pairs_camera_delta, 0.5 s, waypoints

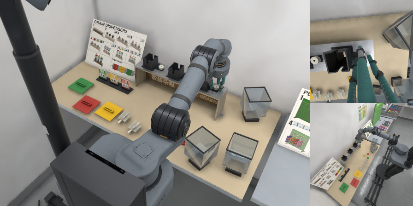R 323 -88 1501, 12 51 85, 99 -15 -5, 40. Base. Camera 1164, -1 -72 -69

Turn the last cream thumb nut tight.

position x=-2 y=+3 z=-2 rotation rx=-6.9 ry=-25.5 rz=-37.7 grip=-6 | base forward=+0 left=+0 turn_left=+0.0
